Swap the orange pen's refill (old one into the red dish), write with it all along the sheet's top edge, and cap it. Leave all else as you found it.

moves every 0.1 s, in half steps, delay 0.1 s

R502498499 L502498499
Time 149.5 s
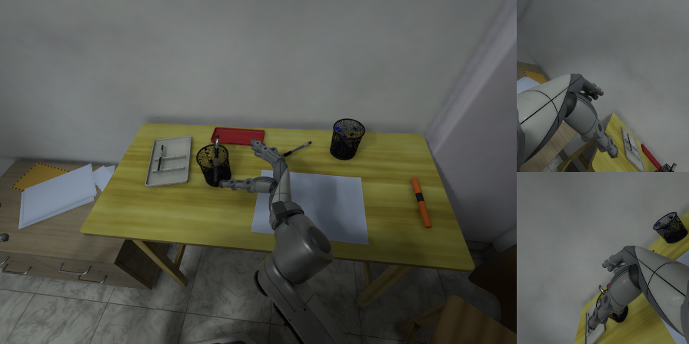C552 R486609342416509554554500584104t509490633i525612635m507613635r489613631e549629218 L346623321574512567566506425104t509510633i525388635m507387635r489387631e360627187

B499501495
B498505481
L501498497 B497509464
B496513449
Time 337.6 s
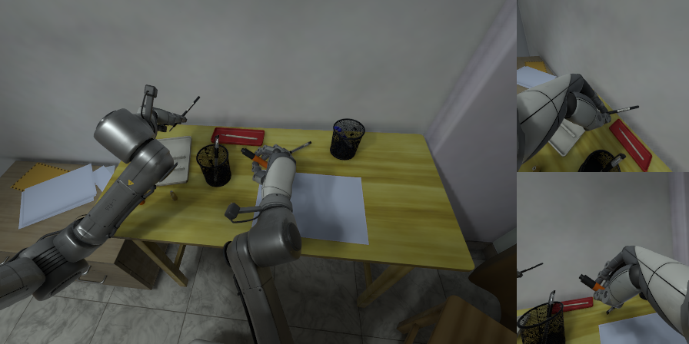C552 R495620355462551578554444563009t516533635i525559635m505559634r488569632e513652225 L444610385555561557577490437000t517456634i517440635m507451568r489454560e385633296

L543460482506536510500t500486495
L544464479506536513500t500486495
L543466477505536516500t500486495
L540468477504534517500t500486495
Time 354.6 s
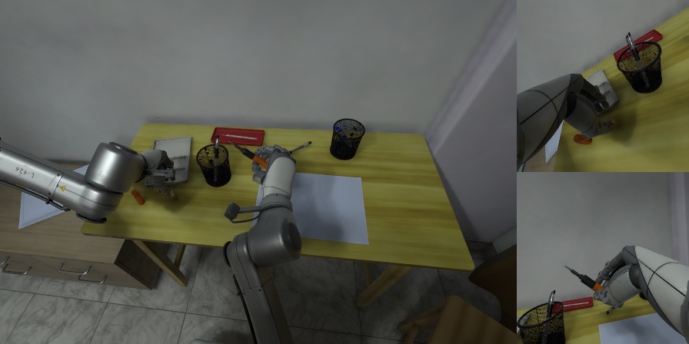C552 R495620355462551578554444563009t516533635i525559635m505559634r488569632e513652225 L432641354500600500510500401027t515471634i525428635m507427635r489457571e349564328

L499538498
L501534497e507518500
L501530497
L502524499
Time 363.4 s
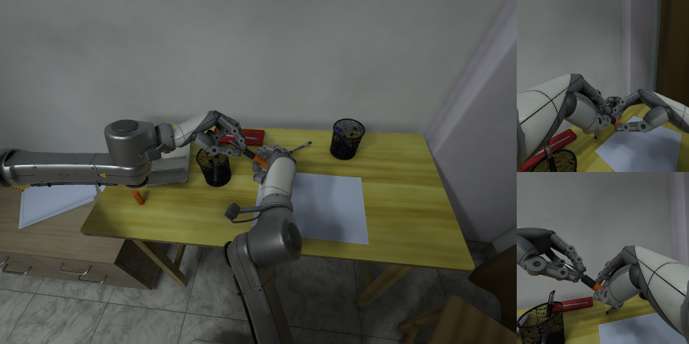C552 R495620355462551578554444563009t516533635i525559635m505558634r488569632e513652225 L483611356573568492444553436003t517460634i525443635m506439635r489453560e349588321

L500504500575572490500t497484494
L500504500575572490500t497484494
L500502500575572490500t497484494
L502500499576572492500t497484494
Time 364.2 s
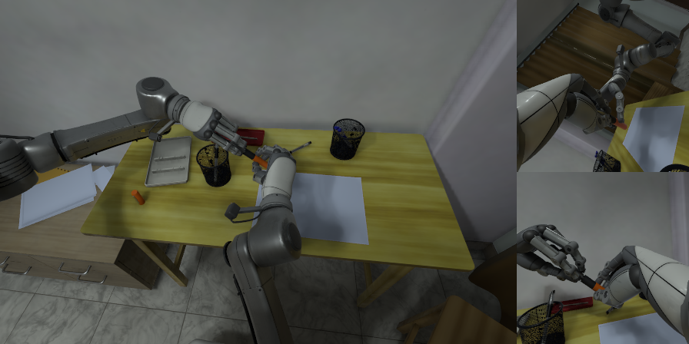C552 R495620355462551578554444563009t516533635i525559635m505559634r488569632e513652225 L483612357574567492459553574003t517460634i525443635m506439635r489453560e372589328

L503498501575570495500t496484494
L504498500578572495500t496484494
L503498498578572495500t496485494
L503498498578570495500t496485494
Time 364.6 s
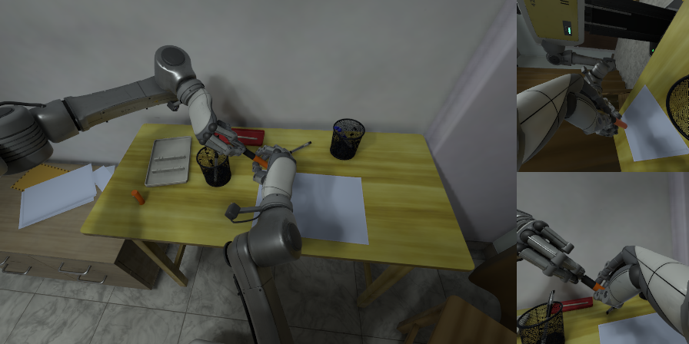C552 R496620355462551578554444563009t516533635i525559635m505559634r488569632e513652224 L483612357574567492508503600003t517460634i525443635m506439635r489453560e385576334

L502498499577570493500t496484494
L502496499577570493500t496484494
L503498498577570493500t496484495
L503498498577570493500t496484495
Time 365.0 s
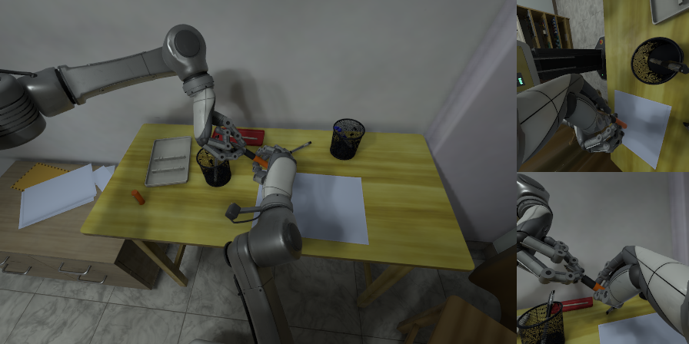C552 R496620355462551578554444563009t516533635i525559635m505559634r488569632e513652224 L483612357574567492552451570003t517460633i525443635m506439635r489453560e388563337

L501498497577570493500t496484494
L501498497577570493500t496484494i499505498
L502498496577572493500t495484494
L502498496577570493500t495484494
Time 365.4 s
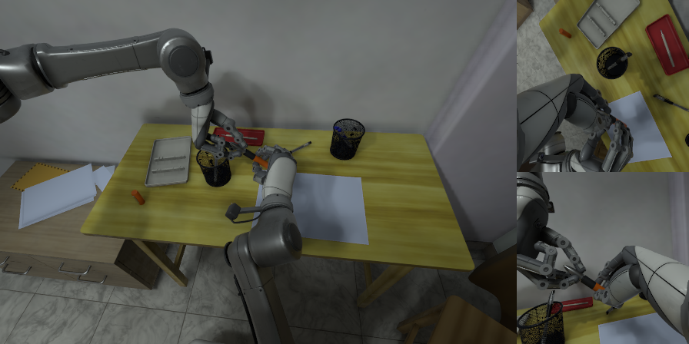C552 R496620355462551578554444563009t516533635i525559635m505559634r488569632e513652224 L483612357573567492568426501003t517460634i526443635m506439635r489453560e383553337

L502498496578570492500t495485494
L502498496577570491500t495485494
L501498494576570492500t495485494
L500500496574568493500t495484494
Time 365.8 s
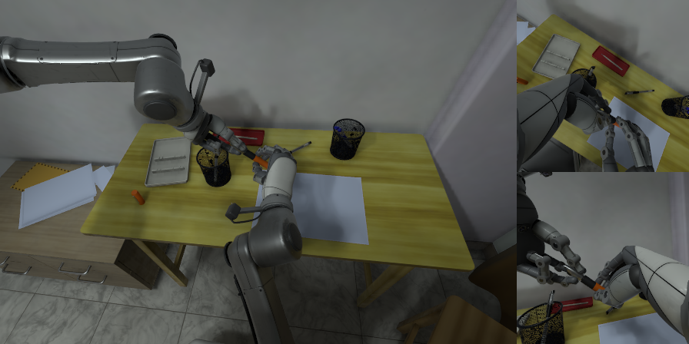C552 R496620355462551578554444563009t516533635i525559635m505559634r488569632e513652224 L484611357573568492545443431003t517460633i526443635m506439635r489453560e375547336

L501498494562556493500t495485494
L501500494544542495500t495485495
L501500494524522497500t495485495
Lt495484494
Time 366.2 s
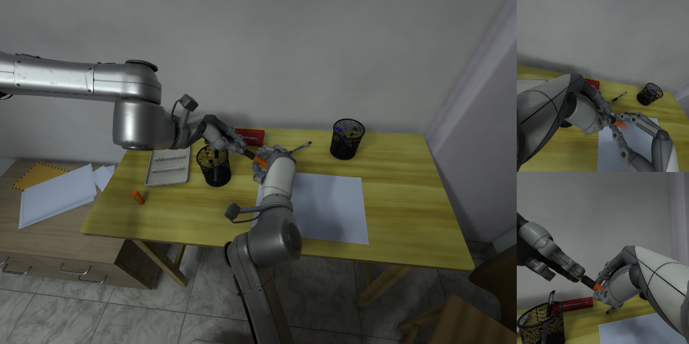C552 R495620355462551578554444563009t516533635i525559635m505559634r488569632e513652224 L484611356573568492508480402003t517460633i526443635m506439635r489453560e367547334

L502500496502502499500t495484494
Lt495484494
Lt494485494
Lt496488496i499504498m500507496
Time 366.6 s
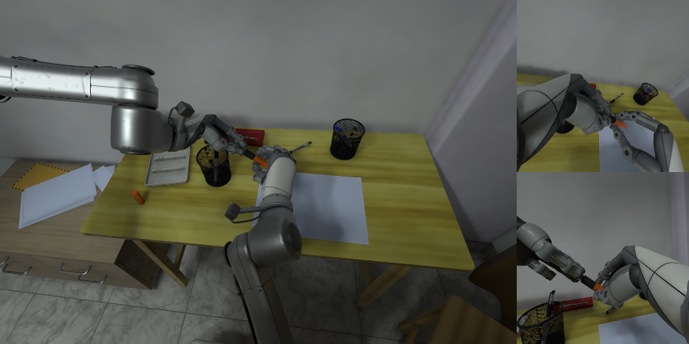C552 R495620355462551578554444563009t516533635i525559635m505559634r488569632e513652224 L483611356573568492505484401003t517460633i526443635m506439635r489453560e366548334

Lt498496499i500501500m500503499
Lt500501500i500499500m500499500
hold
Li500499500m500499500
Lt500501500i500499500m500499500
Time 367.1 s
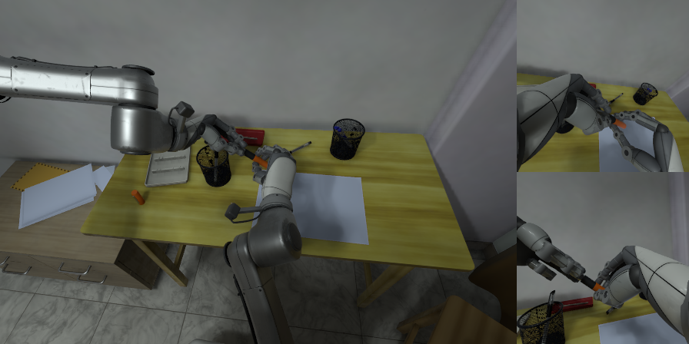C552 R495620355462551578554444563009t516533635i525559635m505559634r488569632e513652225 L484611356573568492505483401006t516462634i526442635m506438635r489453560e366548334

Lt500503500i500497500m500497500
Lt499507500i500490500m500493500r500502503
Lt499508500i501486499m501491500r500503507
Lt499505500i499490500m501494500r500503507
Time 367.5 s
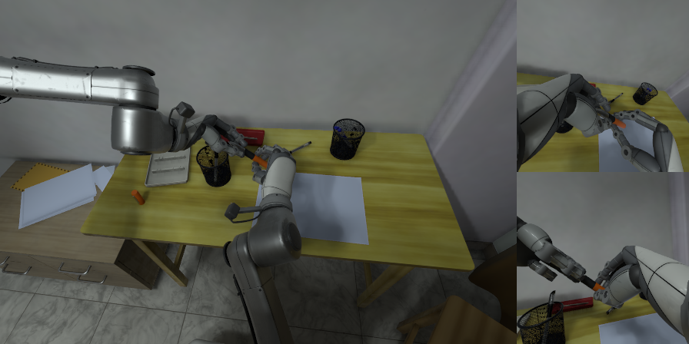C552 R495620355462550578554444563009t516533635i525559635m505559634r488569632e513652225 L484612356573568492504483401017t516467634i526435635m506432635r489454562e366548334

Li499496501r500501506
Lt500500501i499500501m500500501r500500504
Lr500500503
Lr500500502
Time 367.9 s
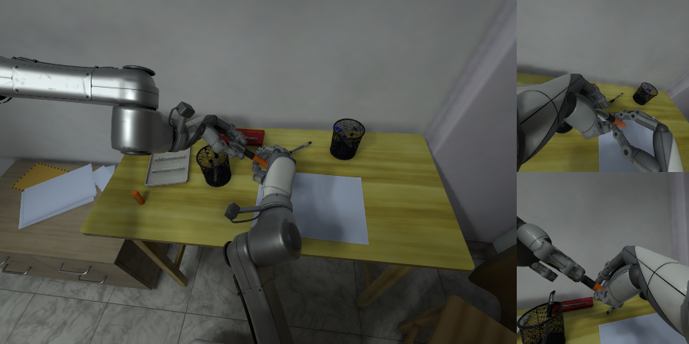C552 R495620355462551578554444563009t516533635i525559635m505559634r488569632e513652225 L484612356573568492504483402026t515470634i525428635m507428635r489456570e366548334

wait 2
L499498498498498501500
L500498500485486503500
L500498500469470503500
L502498499448452505500
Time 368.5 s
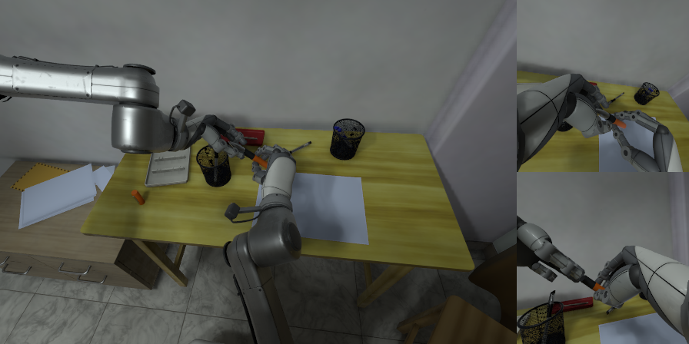C552 R495620355462551578554444563009t516533635i525559635m505559634r488569632e513652225 L484612356573568492509479403026t515470635i525428635m507428636r489456571e367548334

L501498497433438507500
L501498497425432510500
L502498499424430508500
L500500500424430508500
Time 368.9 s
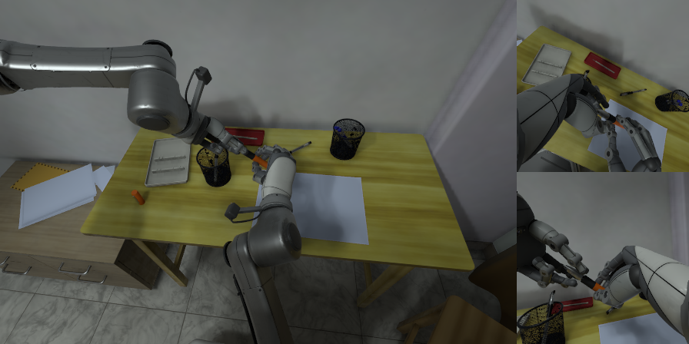C552 R495620355462551578554444563009t516533635i525559635m505559634r488569632e513652225 L484612356573568492547442433026t515470635i525428635m507428636r489456571e375548336

L499500498424430508500
L499498498424430508500
L499498498424432508500
L499500498424432508500
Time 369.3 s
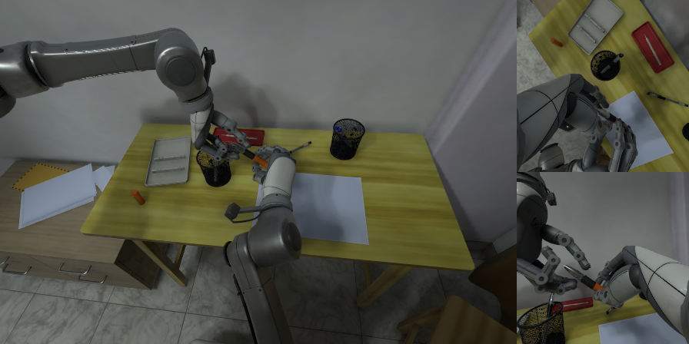C552 R495620355462551578554444563009t516533635i525559635m505559634r488569632e513652225 L484611356573568493568427504026t515470635i525428635m507428636r489456571e384553337

L499500498426430507500
L499500498426430507500
L499502498426430507500
L499502498425430505500
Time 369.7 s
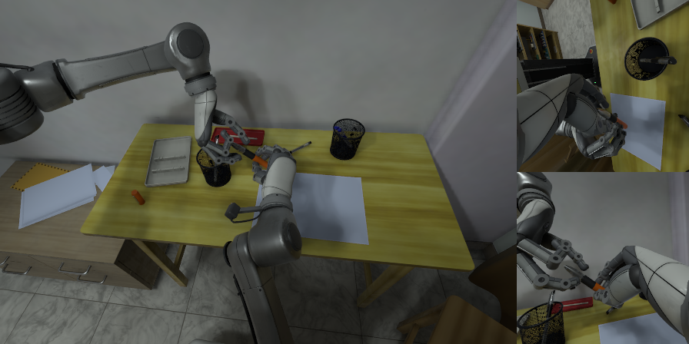C552 R495620355462551578554444563009t516533635i525559635m505559634r488569632e513652225 L484611356573568492552453572026t515470635i525428635m507428636r489456571e389563337

L499502498425430505500
L496500498426430507500
L496500498426430507500
L496502498423430507500e447564477
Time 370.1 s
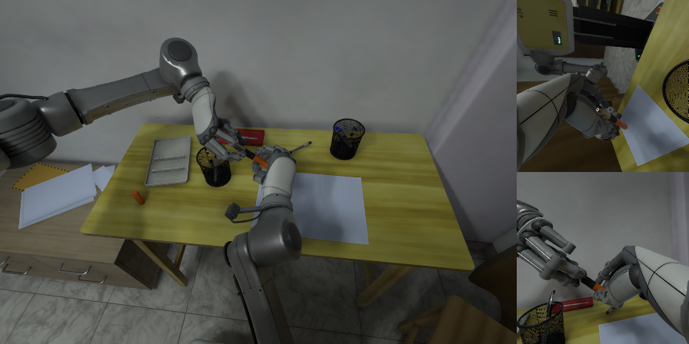C552 R495620355462551578554444563009t516533635i525559635m505559634r488569632e513652225 L484612356573568492506505600026t515470635i525428635m507428636r489456571e386577334

L498502497425430505500
L498500497426428507500
L498500497426428507500
L498500497425428505500
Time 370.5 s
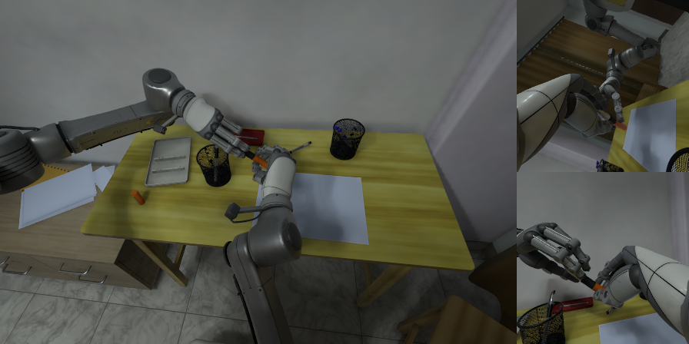C552 R495620355462551578554444563009t516533635i525559635m505559634r488569632e513652224 L484612356572569492457554572026t515470635i525428635m507428636r489456571e373589329

L501500497425428505500
L501498497426428507500
L500500496426428507500
L500500496426428507500
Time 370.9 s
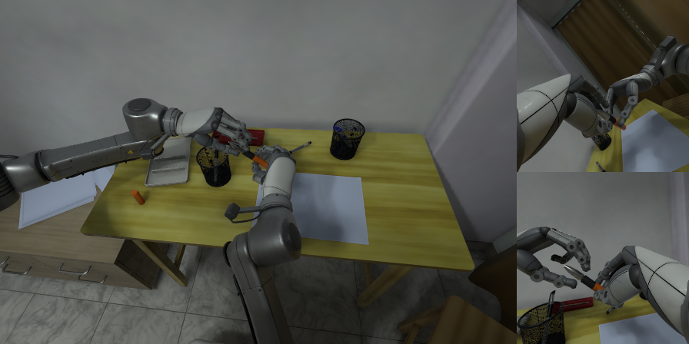C552 R495620355462551578554444563009t516533635i525559635m505559634r488569632e513652225 L484612356572569491432573504026t515470635i525428635m507428636r489456571e358597321

L500498496426428507500
L501496497426428507500
L501496497427428509500
L499498498427430509500
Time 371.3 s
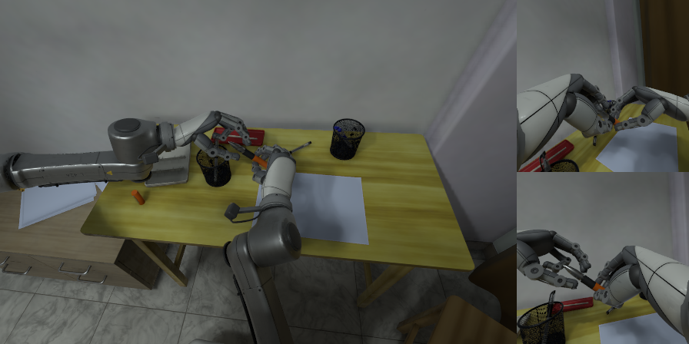C552 R495620355462551578554444563009t516533635i525559635m505559634r488569632e513652225 L484611356573567491445551434026t515470635i525428635m507428636r489456571e350588321

L498500497427430512500
L500500496427430512500
L500498496425428513500e559440536
L500500496425428513500
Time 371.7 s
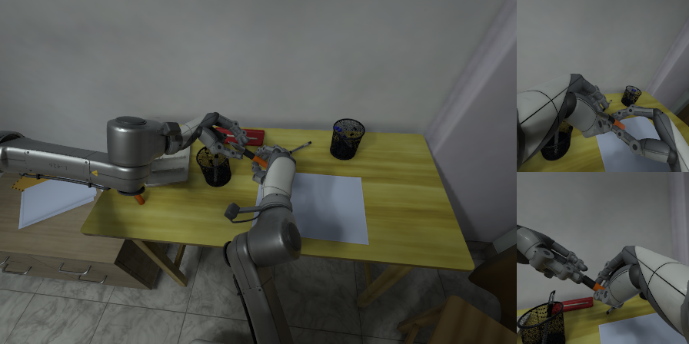C552 R495620355462551578554444563009t516533635i525559635m505559634r488569632e513652225 L484611357574566491488500401026t515470635i525428635m507428636r489456571e355575328

L500498496429432512500
L500496496441446512500e553460520
L500496496459462510500
L500496496478478507500
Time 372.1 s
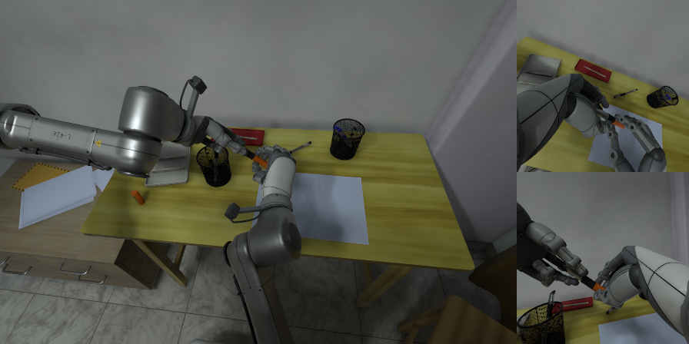C552 R495620355462551578554444563009t516533635i525559635m505559634r488569632e513652225 L484612356574567492534452419026t515470635i525428635m507428636r489456571e367566334

hold
L499496498
hold
hold
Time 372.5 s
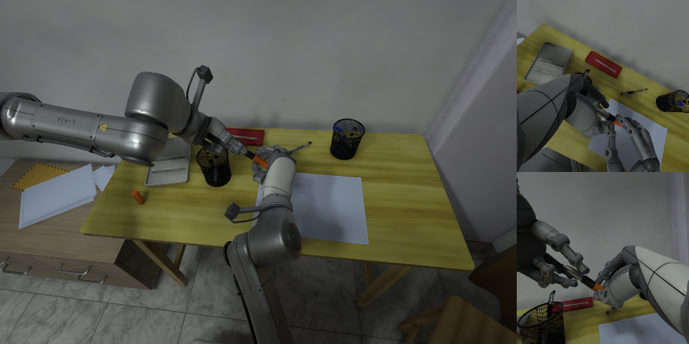C552 R495620355462551578554444563009t516533635i525559635m505559634r488569632e513652225 L484612356573568492543445428026t515470635i525428635m507428636r489456571e370564335

hold
L496496500500502500500t501496500i500504500m500504500
L491494501499502498500t501494500i500505500m500506500
Li500505500m500506500
Lt501495500i500505500m500506500
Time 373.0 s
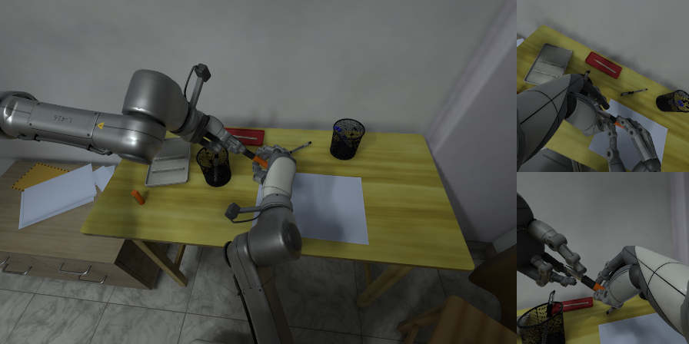C552 R495620355462551578554444563009t516533635i525559635m505559634r488569632e513652225 L483611357573568491542445428017t516466635i525432636m506433636r489456571e369563334

Lt501495500i500505500m500506500
Lt501495500i500505500m500506500
Lt500500499i500506500m500501500
Li500506500m500500499
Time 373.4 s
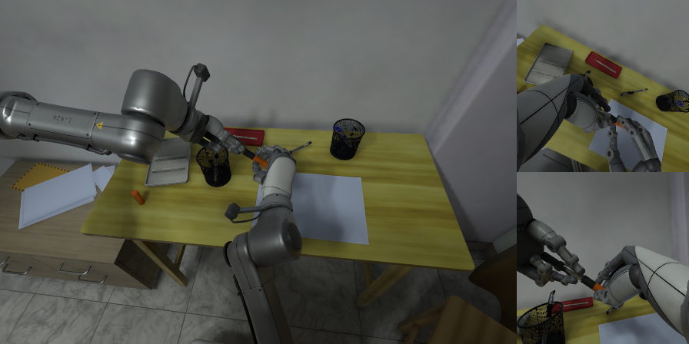C552 R495620355462551578554444563009t516533635i525559635m505559634r488569632e513652225 L483611357573568491542445428008t516462635i526438636m507438637r489456571e369564334

Lt501495499i500502499m500504498
Lt501487497i499502498m500507497r500500498
Lt502483496i499504498m500508497r500500497
L499498498503502501500t502485495i499505498r500500497
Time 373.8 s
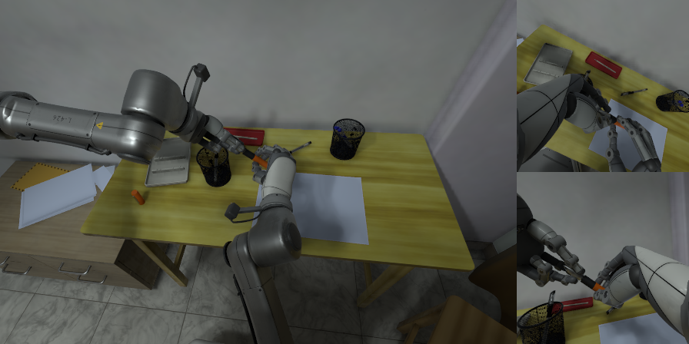C552 R495620355462551578554444563009t516533635i525559635m505559634r488569632e513652225 L483611357573567491542445428005t517461634i526440635m507439636r489456570e369564334

L499498498516514499500t501487496i499506498m499509497r500500497
L499498498531530497500t501487496m499509496r500500497
L499498498551548494500t501486496i498506498r500500497e460528485
L499500498567562490500t501484494i498507497m500510495r500499497e445538478
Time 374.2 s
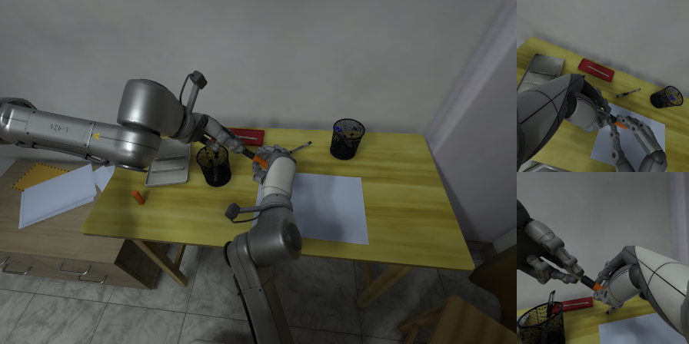C552 R495620355462551578554444563009t516533635i525559635m505559634r488569632e513652225 L483611357573568491529457414004t517460634i526440635m506439636r489456566e366565334

L499498498575568490500t502482493m500511495r500499497
L499498498576570489500t502481493i498507497r500499497
L501498497575572487500t502481493e447558465
L498500497575572487500t502481493r500499498
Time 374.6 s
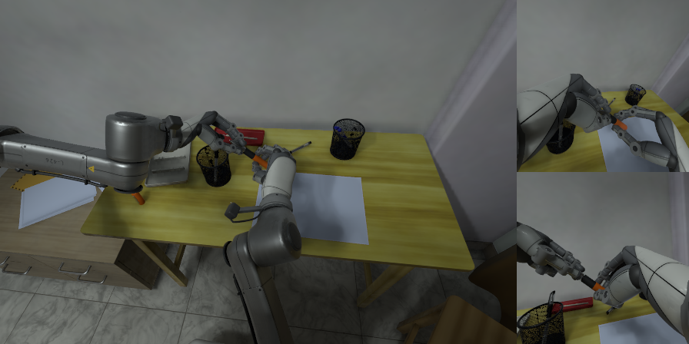C552 R495620355462551578554444563009t516533635i525559635m505558634r488569632e513652225 L483611357572568491480509402004t517460634i526441635m507439636r489455562e355573328

L500500496576570489500t502481493
L499500498576570489500t502481493r500499499
L499502498575572487500t502481493
L499502498573572488500t502481493
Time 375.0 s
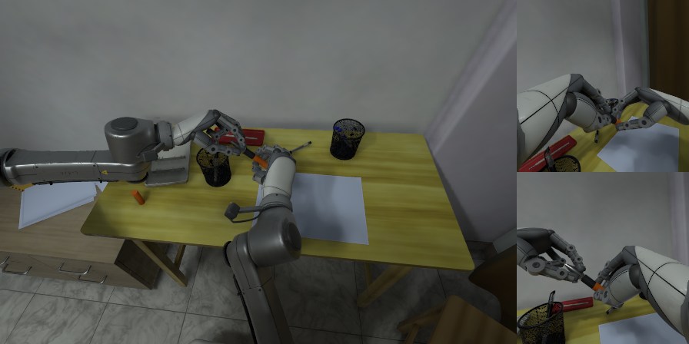C552 R495620355462551578554444563009t516533635i525559635m505558634r488569632e513652225 L483611357572569492440557444004t517460634i525441635m507439636r489454560e349587322

L499502498573572488500t501481493
L500500500575572490500t501481493m499511494
L502498499575572490500t501481493
L502498499575570490500t501482493
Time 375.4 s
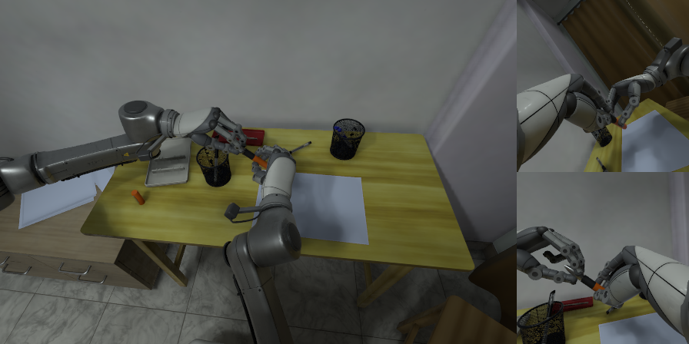C552 R495620355462551578554444563009t516533635i525559635m505559634r488569632e513652225 L482611357573568492434573517004t517460634i525441635m506439636r489454560e357597320

L502498499575570490500t501482493
L502496499576572492500t501482493
L502496499575572495500t501482494
L502496499575570495500t501482494
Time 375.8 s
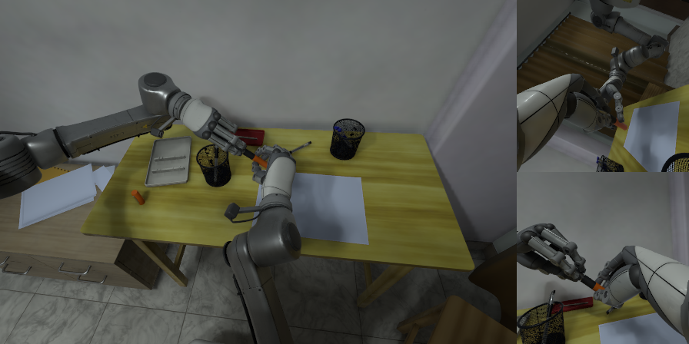C552 R495620355462551578554444563009t516533635i525559635m505559634r488569632e513652225 L482612357574567492465548580003t517460634i525440635m506439636r489454560e372590328

L502496499574570493500t501482494
L501496497577572493500t501482493
L501496497577572493500t501482493
L501496497575570495500t501482493
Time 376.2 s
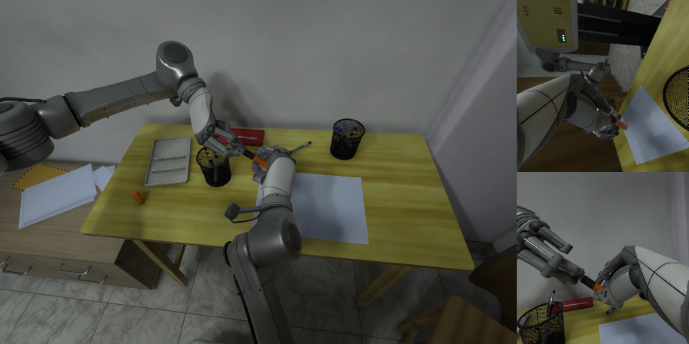C552 R495620355462551578554444563009t516533635i525558635m505559634r488569632e513652225 L483612357574567492515496599003t517460634i525440635m506439636r489454560e385576334

L502496499575570495500t501482494
L501496497576570492500t500482494
L501496497576568492500t500482494
L499496498574568493500t500482493
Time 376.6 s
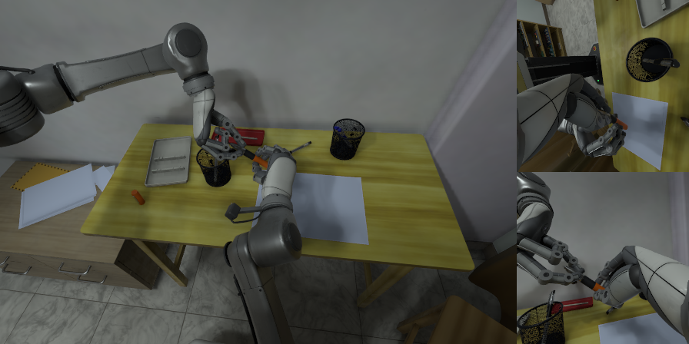C552 R495620355462550578554444563009t516533635i525558635m505559634r488569632e513652225 L483612357574567491557446561003t517460634i525441635m506439636r489454560e388563337

L499496498574568493500t500482493m500511495
L499498498576568492500t500482493
L501498497576568492500t500482493
L501498497574568493500t500482493
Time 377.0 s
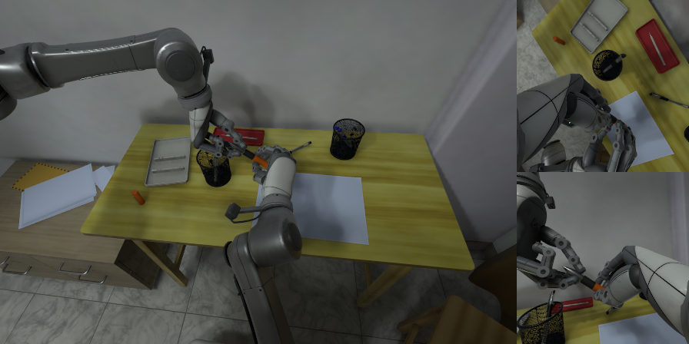C552 R495620355462550578554444563009t516533635i525559635m505559634r488569632e513652225 L483611357573567491567426490004t517460634i525440635m507439636r489454560e383553337

L499498498574568493500t500482493
L499498498575568490500t500482494
L499498498575568490500t500482494
L498498497570562491500t500482494
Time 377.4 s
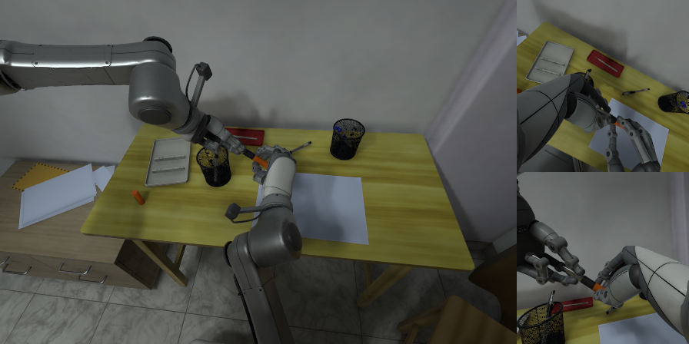C552 R495620355462551578554444563009t516533635i525559635m505559634r488569632e513652225 L483611357573568491539448424004t517460634i525441635m507439636r489454560e374548336

L500498496544538495500t500482493
L501498497515514497500t500482493
Lt500482493
Lt500482493
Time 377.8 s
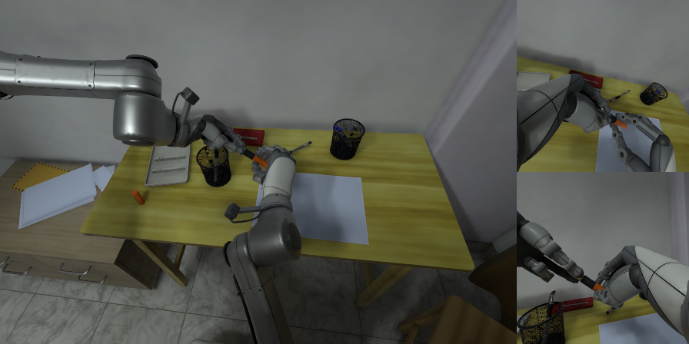C552 R495620355462551578554444563009t516533635i525559635m505559634r488569632e513652225 L483611356573568491516470406004t517460634i525440635m507439636r489454560e367548335

L499498498502500499500t500482493
L499498498515514497500t500482493
L501498497527524497500t500482494
L501498497522518498500t500482494
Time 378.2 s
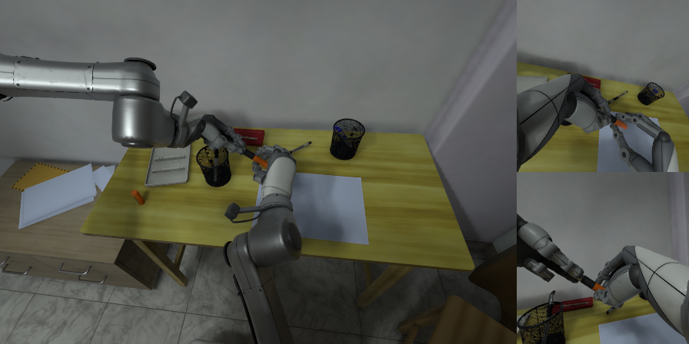C552 R495620355462551578554444563009t516533635i525559635m505559634r488569632e513652225 L483611357573568491510476403004t517460634i525440635m507439636r489454560e366549334

Lt499482494
Lt499482493i499506498
Lt499482493
Lt499486495i499505498m499509496
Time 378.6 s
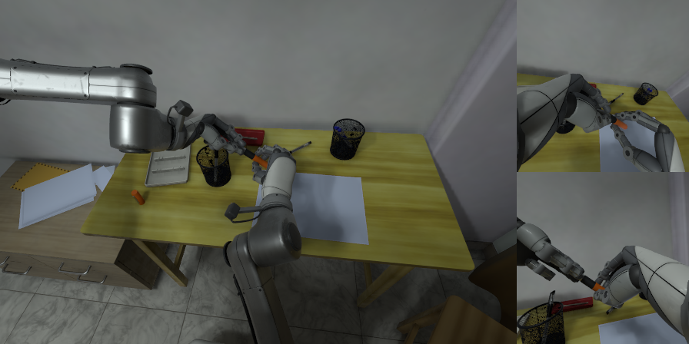C552 R495620355462551578554444563009t516533635i525559635m505559634r488569632e513652225 L483611356573568492504483402004t517460634i526440635m507439636r489454560e364550334

Lt500496499i499502500m500503499
Lt500501500i499500500m501500500
Li500499500m500499500
Lt500500499
